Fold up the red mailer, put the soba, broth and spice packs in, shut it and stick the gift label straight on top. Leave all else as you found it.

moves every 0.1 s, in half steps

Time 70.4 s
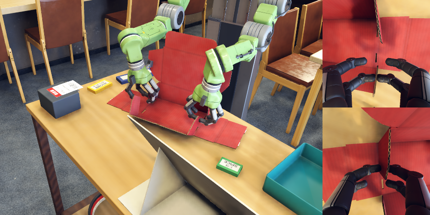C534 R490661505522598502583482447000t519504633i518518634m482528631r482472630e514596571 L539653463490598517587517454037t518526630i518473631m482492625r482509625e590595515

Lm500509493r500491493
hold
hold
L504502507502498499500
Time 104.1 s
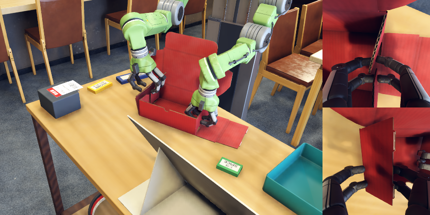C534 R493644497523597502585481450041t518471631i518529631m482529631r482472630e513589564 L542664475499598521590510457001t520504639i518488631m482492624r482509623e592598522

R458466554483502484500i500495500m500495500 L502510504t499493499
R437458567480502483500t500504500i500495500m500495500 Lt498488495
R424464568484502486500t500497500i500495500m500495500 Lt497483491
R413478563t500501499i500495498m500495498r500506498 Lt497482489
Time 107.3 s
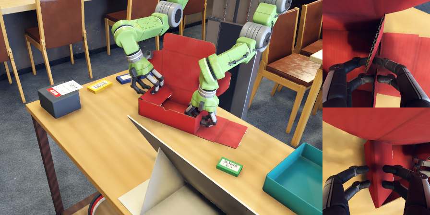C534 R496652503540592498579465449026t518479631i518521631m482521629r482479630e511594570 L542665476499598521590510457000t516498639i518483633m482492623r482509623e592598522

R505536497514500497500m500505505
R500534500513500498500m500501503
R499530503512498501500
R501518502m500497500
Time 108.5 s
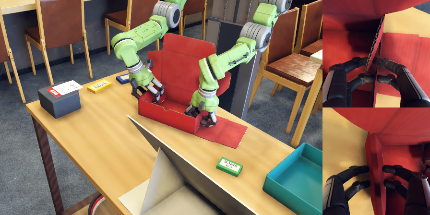C534 R496659503541591508579470446025t518478631i518519631m482523632r482479630e509592564 L542665476499598521589510456000t516498639i518483633m482492623r482509623e592598522

R497508504505498506500i500495500m500498499
R495510504505498506500t500502499i500497498m500495498r500503499
R496510506505498506500t500509496i500488494m500487494r500513494
R496510506504496509500t500514493i500481489m500479489r500521489
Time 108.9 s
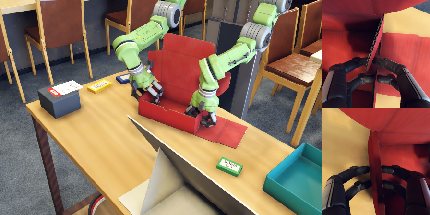C534 R496660503537592512580475446019t518481629i518516629m482519629r482482629e509592563 L542665476499598521589510456000t516498639i518482633m482492623r482509623e592598522

R496508506504496509500t500513493i500480488m500479488r500520488
R497504504503498505500i500483490m500485491r500517491
R499502503502498504500t500509496i500484492m500487494r500518491
R499502503502498504500t500509497i500484493
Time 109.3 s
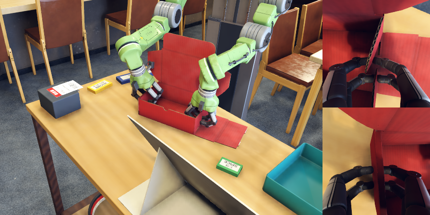C534 R495661504531594515583481447006t519488627i518510626m482510626r482488627e510592562 L542665476499598521589510456000t517498639i518483633m482492623r482509623e592598522

Rm500487495
Rt500508496i500483491m500487494r500517490
R501504502m500486493
Ri500483490
hold
R501506502500498500500t500507496i500485492m500488494r500516491
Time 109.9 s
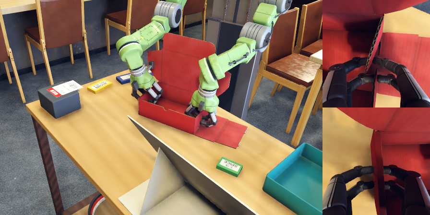C534 R495661504530594516583482447006t519489627i518510627m482510627r482488628e510591562 L542665476499598521589510456000t517497639i518483633m482492623r482509623e592598522

R501510502503498501500i500486493m500490495r500514492
R501516502504498500500t500506497i500487493m500491496
R501522502503498501500t500505497i500487494r500513493
R501526502503498501500i500488494m500491496r500512494
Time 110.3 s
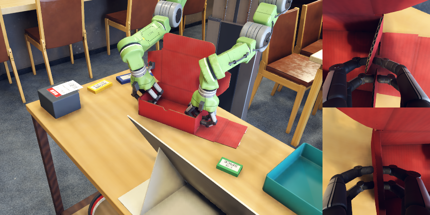C534 R495662504528594518584485447006t519488627i518510627m482510626r482488627e510591561 L542664476499598521589510456000t517498639i518483633m482492623r482509623e592598522

R502530504503498501500t500505498r500511495
R502530504503498501500
R502526504
Rt500504499m500492497
Ri500489496r500510497
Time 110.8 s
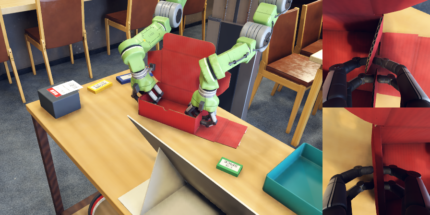C534 R494663504526595519584487448006t519488626i518510627m482510626r482488626e511591560 L542665476499598521589510456000t517497639i518483633m482492623r482509623e592598522

R503520505
R503514505t500502499i500494497m500495498r500506498
R503500505t500501500i500499500m500499500r500501500
R503492505t500499500i500501500m500501500r500499500
R503492505t500498500i500501500m500501500 L501506502
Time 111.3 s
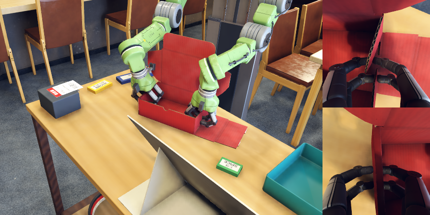C534 R495663504527594520584487448007t519488627i518511627m482511626r482487627e511591560 L542665476499598521589510457000t517497639i518482633m482492623r482509623e592598522

R501492502498500496500i500501500m500501500r500499500
R501492502494502492500r500499500
R500492500490504489500
R500492500489506487500i500499499
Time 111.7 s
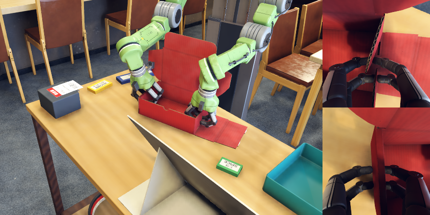C534 R495661504531594516583481447010t519486627i518513628m482512627r482486627e510592562 L542665476499598521589510456000t517497639i518483633m482492623r482509623e592598522

R500494500493504490500r500501500
R501496502497502495500m500500499
hold
hold
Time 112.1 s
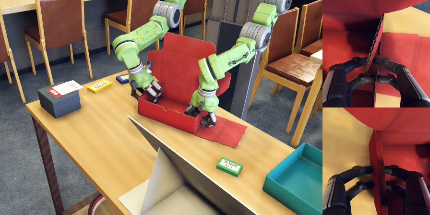C534 R495661504536592512581476446010t519486627i518512627m482513626r482486627e509592563 L542665476499598521589510456000t517497639i518483633m482492623r482509623e592598522

Rt500500504i500503503m500505504r500496504
Rt500503504i500504503
Rr500496503
Rt500501500i500498500m500498500r500503500
